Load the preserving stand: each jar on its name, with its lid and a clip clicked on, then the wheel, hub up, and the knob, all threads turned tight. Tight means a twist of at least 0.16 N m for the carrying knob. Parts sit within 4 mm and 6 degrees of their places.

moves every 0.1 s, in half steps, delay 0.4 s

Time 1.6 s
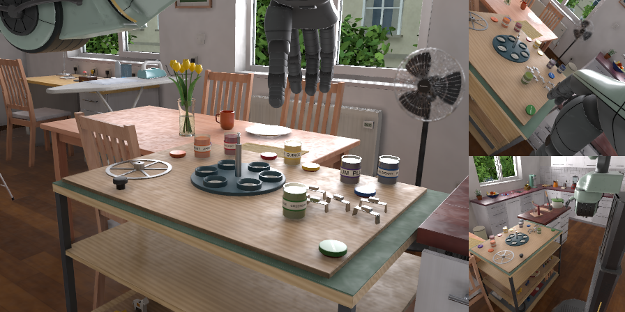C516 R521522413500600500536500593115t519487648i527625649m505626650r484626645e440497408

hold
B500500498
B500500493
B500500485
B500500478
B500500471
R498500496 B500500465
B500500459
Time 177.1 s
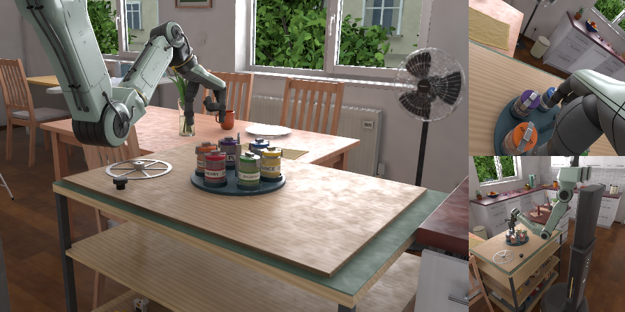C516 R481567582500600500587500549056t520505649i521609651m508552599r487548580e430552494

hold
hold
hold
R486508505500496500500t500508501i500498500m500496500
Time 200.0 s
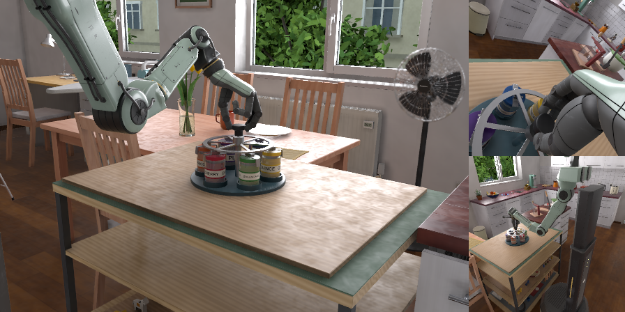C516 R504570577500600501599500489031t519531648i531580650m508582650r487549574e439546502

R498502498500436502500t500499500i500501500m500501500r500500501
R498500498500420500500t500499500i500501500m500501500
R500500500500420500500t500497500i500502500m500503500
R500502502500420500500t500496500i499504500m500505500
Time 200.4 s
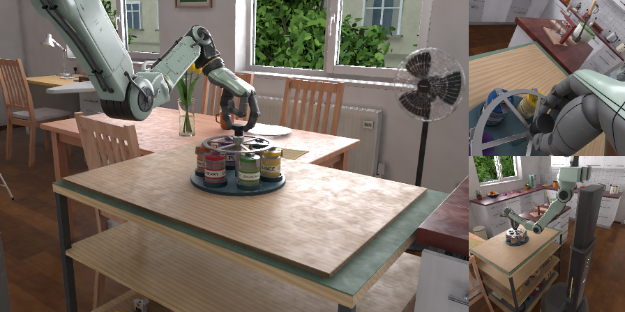C516 R504570577500600500593500464034t519529649i531581650m508583650r487548575e441541511

R500500500502422500500m500503500
R502498498502424500500t500499500i500504500r500500502
R502498498502426500500i500502500r500500503
R502500498502426500500r500500503
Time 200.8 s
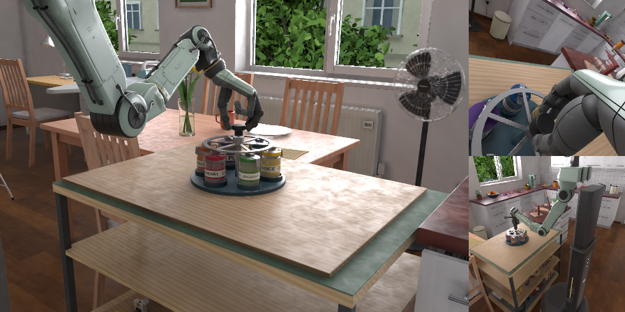C516 R504570577500600499598501521038t519527649i531584650m508585650r487548576e438548499

R502498500502426500500r500500502
R502498500502426500500t500499500
R502498500502426500500
R502500500502424502500
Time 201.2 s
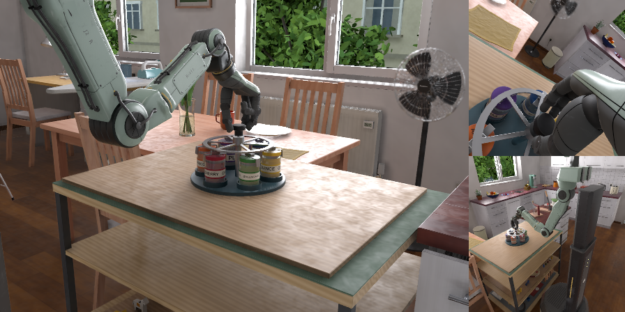C516 R504570577500600499570501571043t519525649i531588650m508588650r487548578e440551491

R502498500500422502500
R502498498500420502500
R502500500500418502500
R500500500500418500500t501503500i500495499m500496499
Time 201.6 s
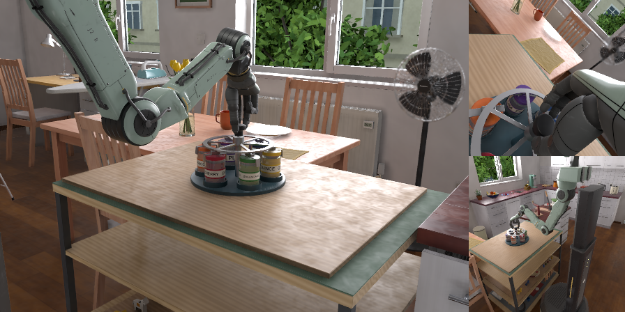C516 R504570577501600500520500598044t519525649i531588650m508588650r487548579e447549490

R500498500500420500500t501505500i500493499m500494499
R500496500500434502500i500494500
R500496500500460502500t500501500i500501500m501500500
R500498500500498502500t500506499i500499500m500499500
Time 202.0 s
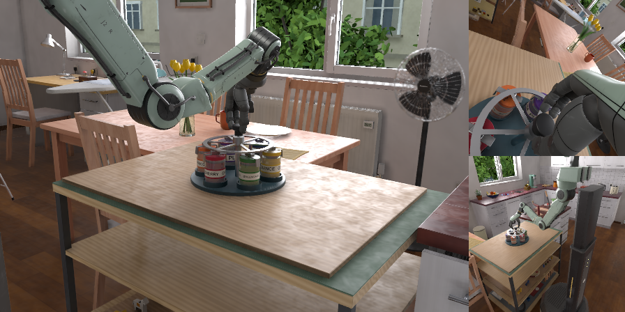C516 R504570577501600500459501591044t519525649i531588650m508588650r487548579e459542496

R500500500500544500500t500515496i499495498m500495498r500500497
R498500500500572500500t501523494i499490498m499491497r500500496
R498500500500580500500t503524493i499490497m499491496
R498500502500582500500t504522494m500492497r500500497
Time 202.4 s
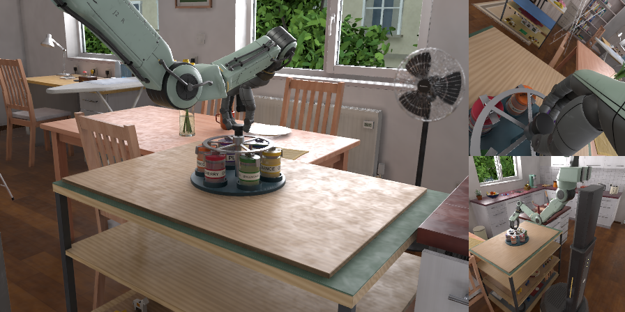C516 R504570577500600500427500568037t520527649i531583650m508583649r487548579e468532504

R498498502500582498500t504524494i498488497m500490497r500500497
R498498502500580498500r500500497
R498498502502578498500t505524493r500501497
R498498502502578498500t505521495i499490498m500491498r500501497
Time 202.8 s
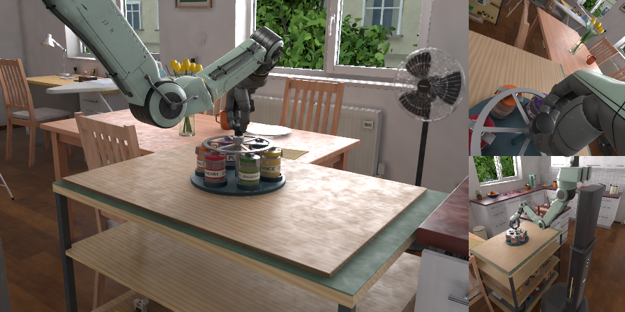C516 R504570576500600499471500596031t518531648i531581649m508581649r487548576e460541496

R498500502500576500500t505519495i499491498m500493498r500501497
R498500504500574500500t505516496i499492498r500501497
R498500504500574498500t504514497i499494498m500495498
R498498504500574498500t504511498i499495499m500496499r500501498
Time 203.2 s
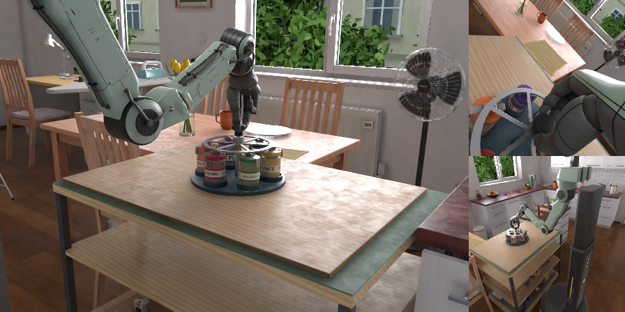C516 R504570576500600500530500595031t518531648i531581649m508581649r487549572e448549490

R498500504500576498500r500502499
R500500504500578500500t504512498i499494499
R500500504500578500500
R500500504498580498500
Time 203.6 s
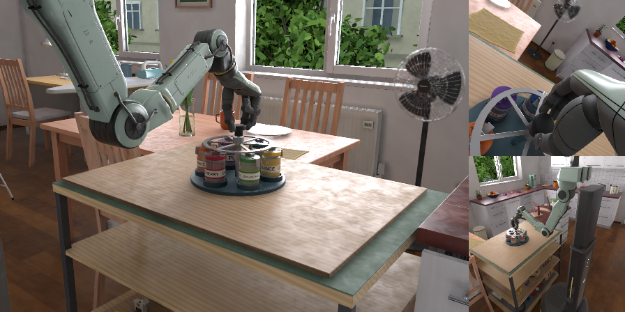C516 R504570576500600500577500564032t519530648i531581649m508581649r487550568e441551490

R500500504498582498500t504511498i499495499
R500500504500580500500t504509498i499496499m500497499
R500498504500558500500t502504500i500498500m500499500
R500498504498530500500t500499500i501500500m500499500
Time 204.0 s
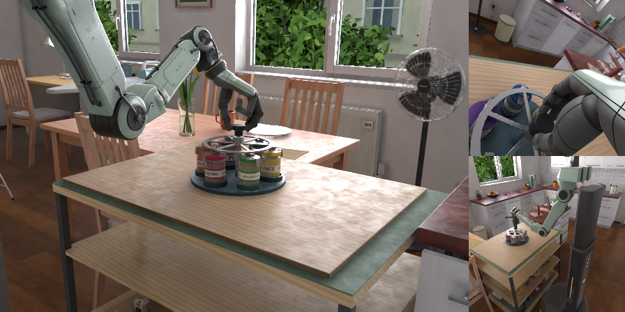C516 R504570576500600500600500510032t519530649i531582650m508581649r487552568e438549498

R500498502498512500500i500501500m500501500
R500500502500504500500t500499500
Rt500499500i499501500
Rt500498500i500502500m500502500
